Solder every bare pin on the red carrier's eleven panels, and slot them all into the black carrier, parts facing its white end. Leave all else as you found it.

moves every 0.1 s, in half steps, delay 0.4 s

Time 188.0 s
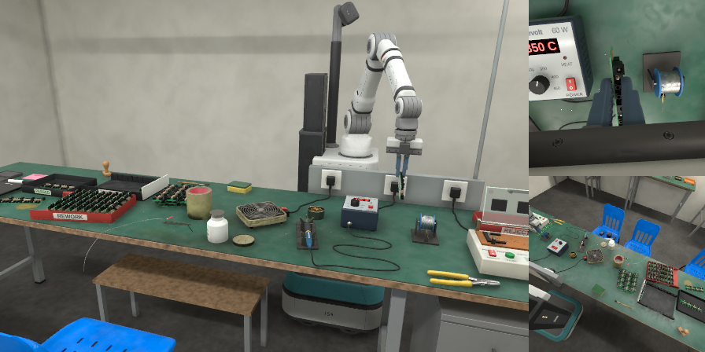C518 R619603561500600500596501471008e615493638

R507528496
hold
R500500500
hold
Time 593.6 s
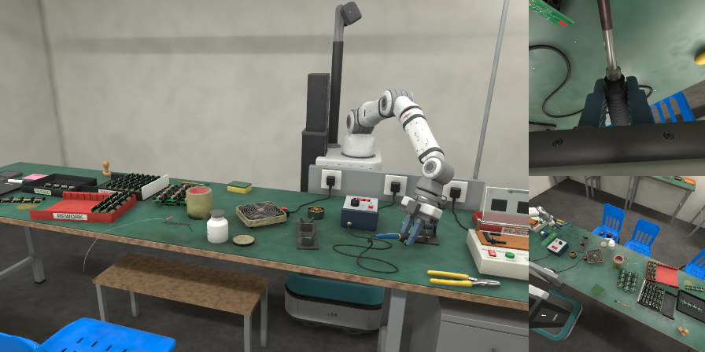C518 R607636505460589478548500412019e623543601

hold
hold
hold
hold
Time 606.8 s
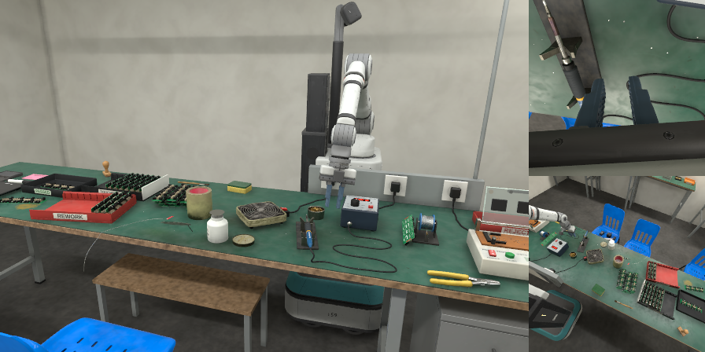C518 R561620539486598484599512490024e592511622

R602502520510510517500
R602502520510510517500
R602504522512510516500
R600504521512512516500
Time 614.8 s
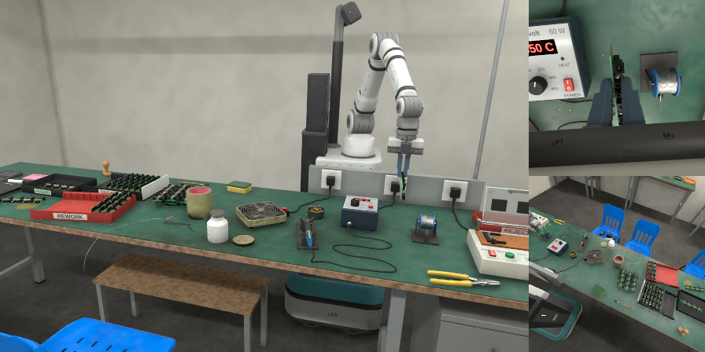C518 R620601561500600499596500471008e617492639

R500498500 B487500499
B483500499
B480500498
B476500498
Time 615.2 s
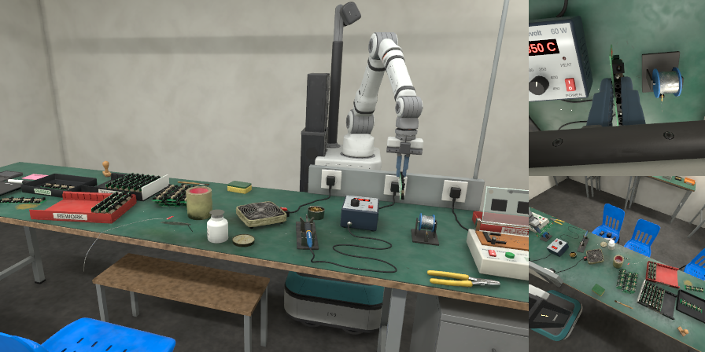C518 R619601561499600499596500471008e616492640

B472500497
B469500496
B467500495
R500500500 B464500495
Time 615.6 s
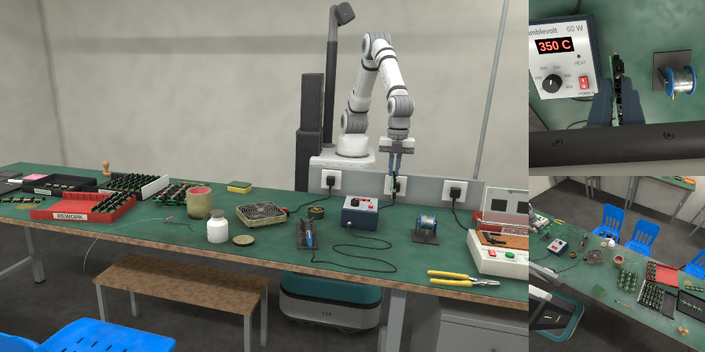C518 R612601563500600499596500471008e609492642

B460501494
B457501494
B455501494
B453501495
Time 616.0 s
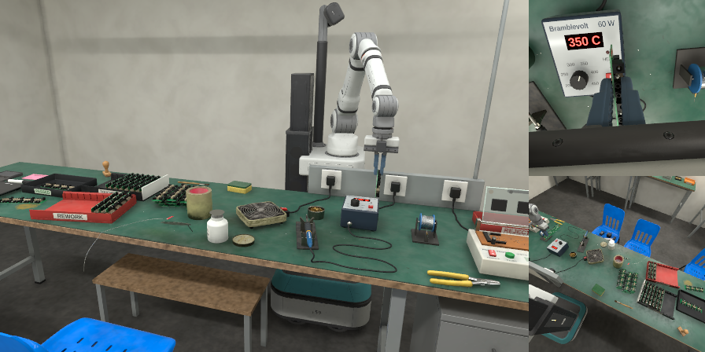C518 R600601566500600499596500471008e597492645

B451501495
B449501496
B447500496
B445500496
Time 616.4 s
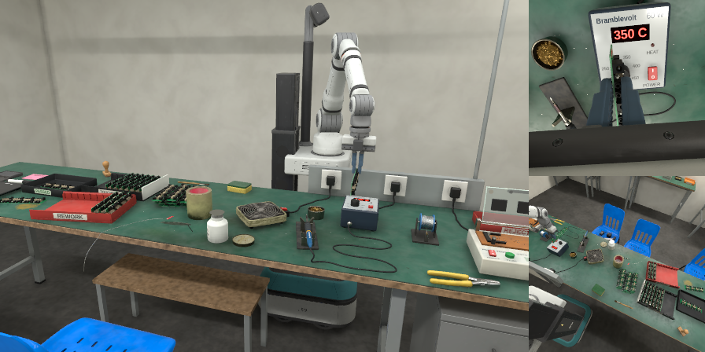C518 R581601571500600499595500470008e579492649

B444501495
B443501494
B441501496
B440500496
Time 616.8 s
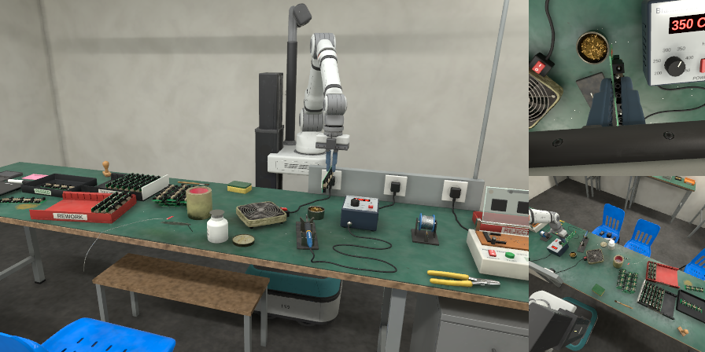C518 R559601576500600499595500469008e557492655

B440500496
B440500495
B440501495
B440501495
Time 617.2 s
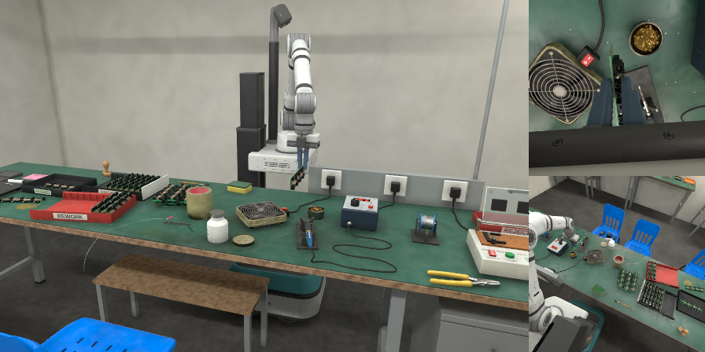C518 R534601583499600499595500468008e533492661

B440501497
B440501497
B441501497
B442501498
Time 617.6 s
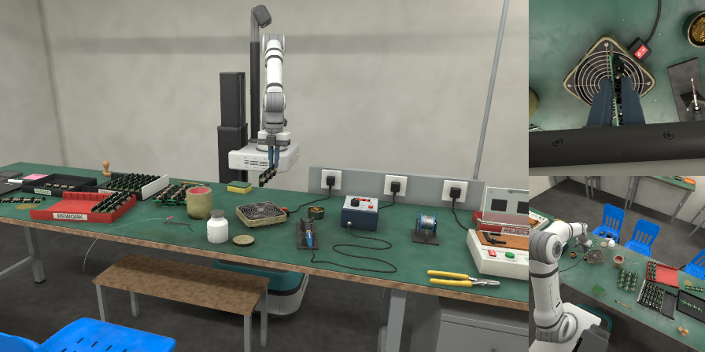C518 R508601590500600499594500467008e507492668

B443500499
B445501499
B447501498
B448501499
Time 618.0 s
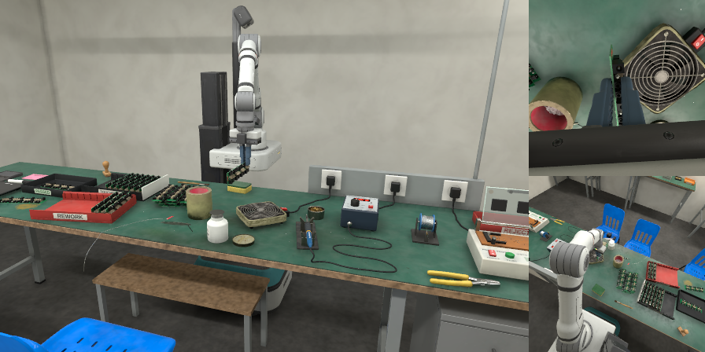C518 R481601597500600499594500466008e482492676

B450501499
B452501499
B454501499
B457501500
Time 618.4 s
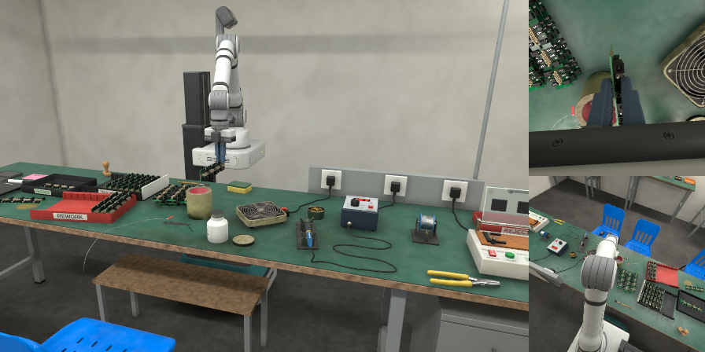C518 R457601604500600499594500465008e459492683

B460501500
B463501500
B465501500
B468501501
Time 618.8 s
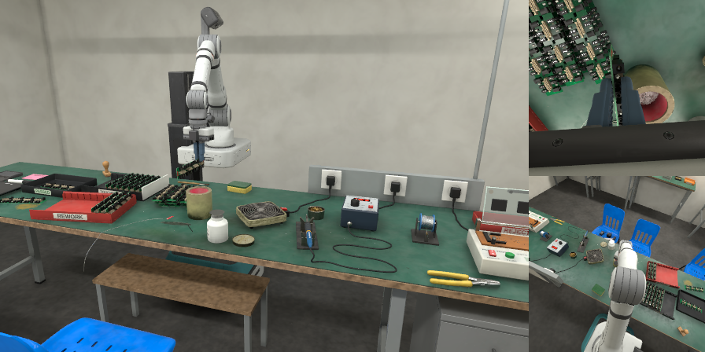C518 R436601610500600499593500464008e439492689

B472501501
B475501502
B478501502
B482501502
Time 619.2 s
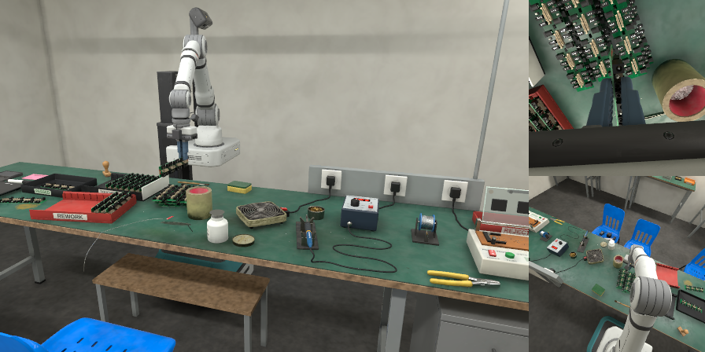C518 R420601615500600499593500463008e423492694

B485501502
B489501502
B493501501
B496501501
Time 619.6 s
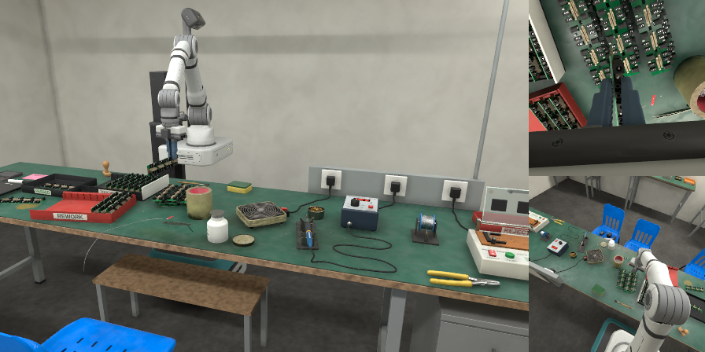C518 R409601619500600499593500463008e412492697

hold
hold
hold
B500500500
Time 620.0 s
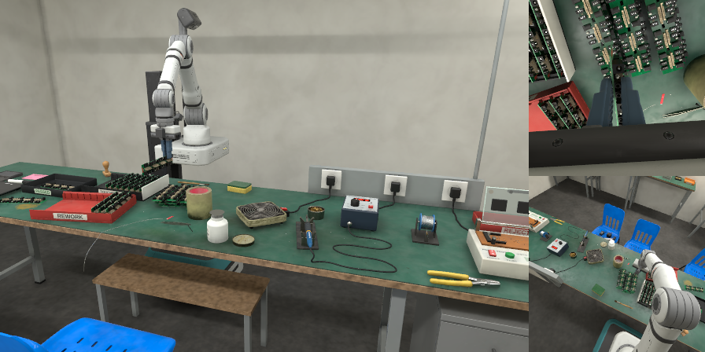C518 R404601620500600499593500463008e408492699

hold
hold
hold
hold
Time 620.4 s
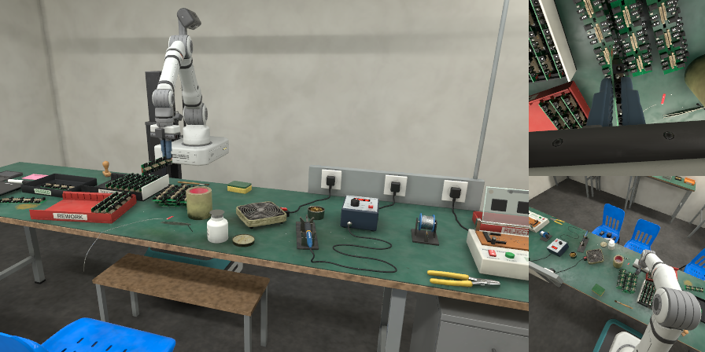C518 R404601621499600499593500463008e407492699

R476500518
R452502539500498500500
R431502554
R423504562500498500500
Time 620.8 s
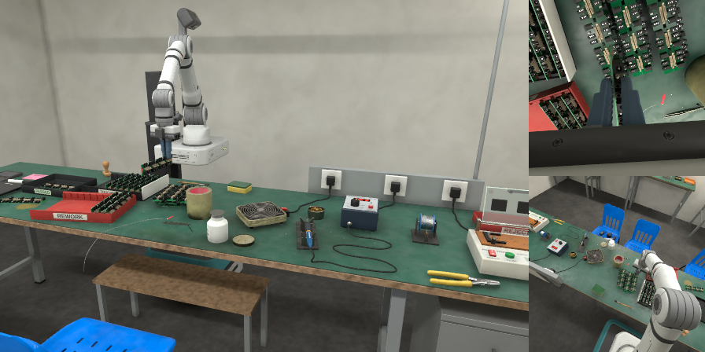C518 R404601621500600499593500463008e407492699

R420506565
R417504566501496502500
R417504566501496502500
R418506564
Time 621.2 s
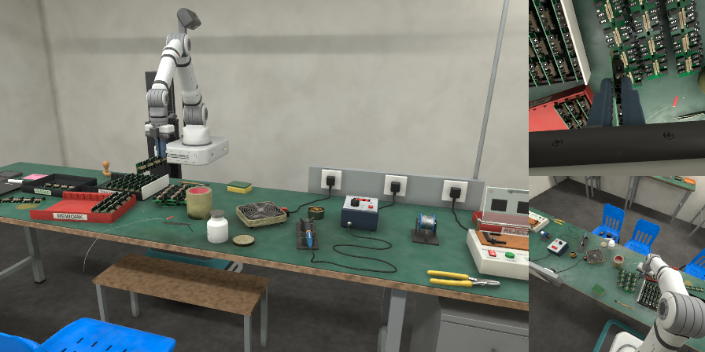C518 R395602627500600499593500464008e404489703

R417506566500498500500
R417504566502496501500
R418504564
R418508563501498502500
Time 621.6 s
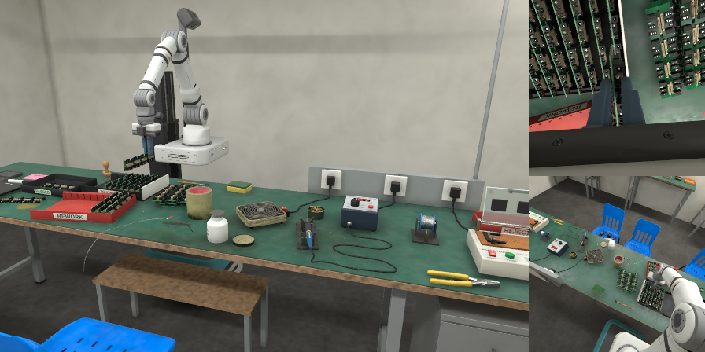C518 R378603641500600499594500466008e397486711

R420524563499496502500
R426540558
R436560551
R447572541
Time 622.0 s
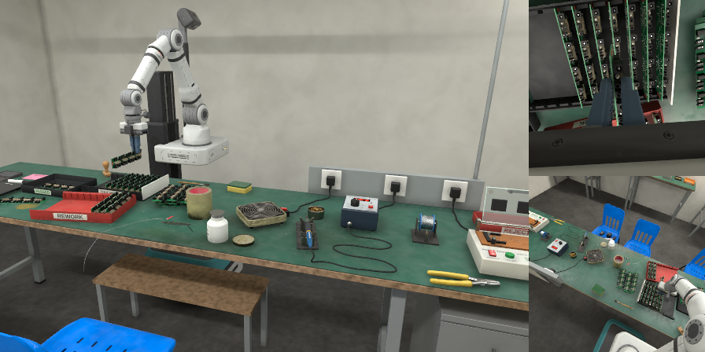C518 R360604655500600500595500468008e391484718

R460568533502498501500
R471552523
R484528512
hold
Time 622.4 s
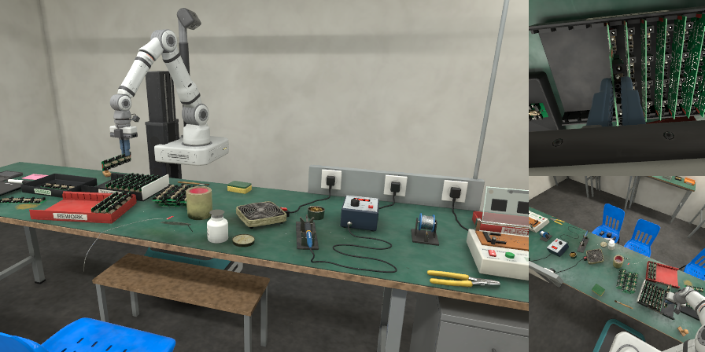C518 R344612667500600499595500470008e382486719

hold
R501500498
hold
hold
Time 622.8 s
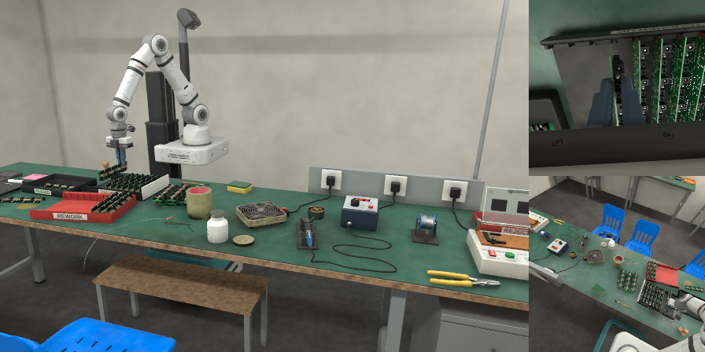C518 R338624672500600500596500471008e374490715

hold
hold
hold
hold
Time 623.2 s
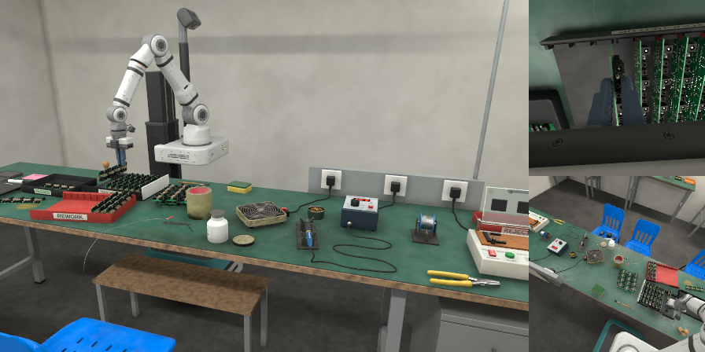C518 R338624672500600500596500470008e374491714

hold
hold
hold
hold
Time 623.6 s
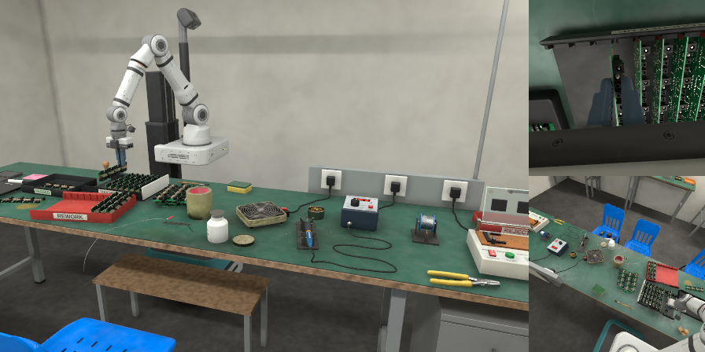C518 R338624672500600500596500470008e374491714

hold
hold
hold
hold
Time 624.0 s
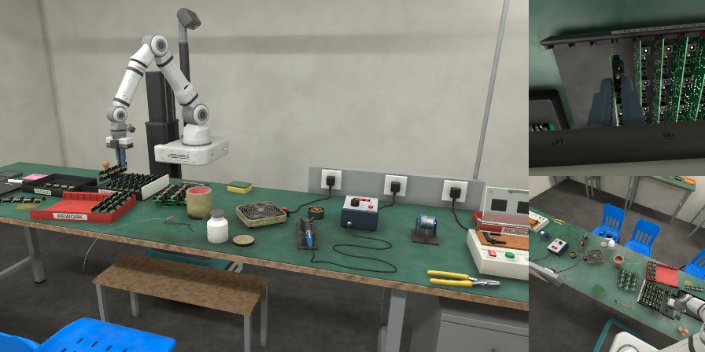C518 R338624672500600500596500470008e374491714

hold
hold
hold
hold
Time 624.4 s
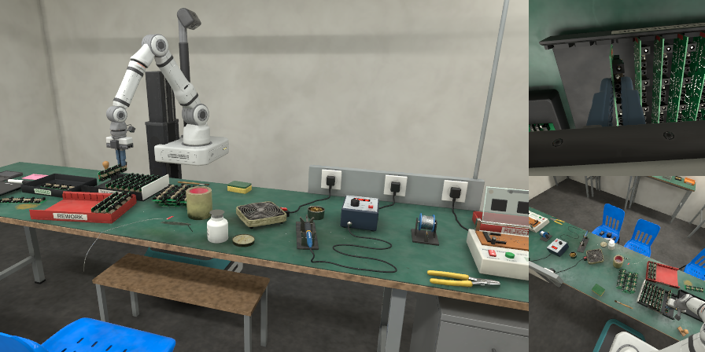C518 R338624672500600500596500470008e374491714

hold
hold
R502518499
R505538497
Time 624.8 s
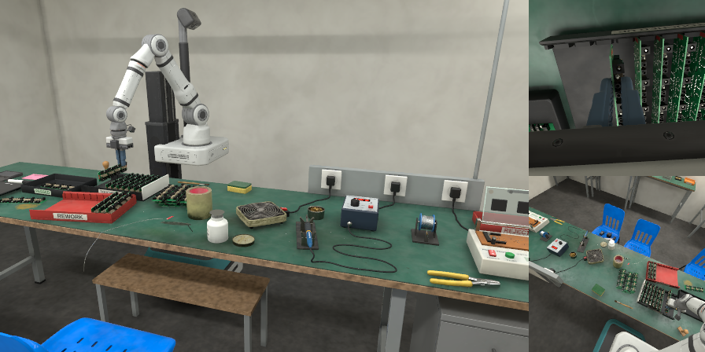C518 R338624672500600500596500470008e374491714

R505540497
R501530498
R500524500
R500524500
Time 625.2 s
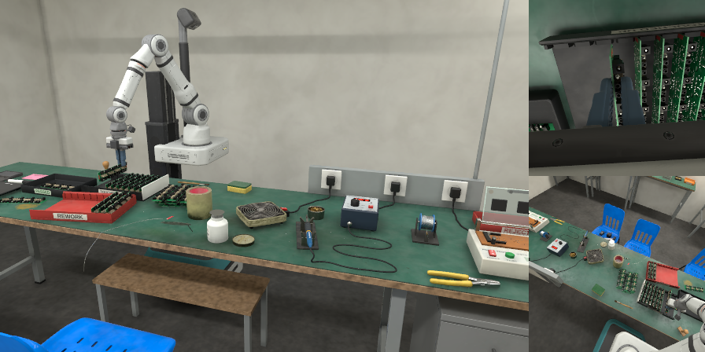C518 R338625672500600500596500470008e373491714

R500524500
R500522500
R500512500
hold
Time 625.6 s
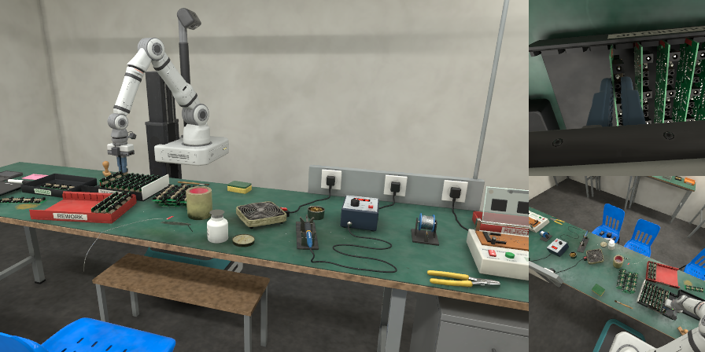C518 R338632672500600500596500470008e370495710

hold
hold
hold
hold
